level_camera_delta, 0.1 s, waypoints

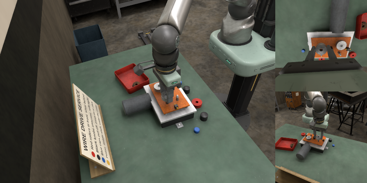R 39 534 494, 0 100 0, -36 0 93, 39. Camera 648, -8 71 70, 99 12 0

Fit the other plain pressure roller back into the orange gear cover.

R500507500500500500490
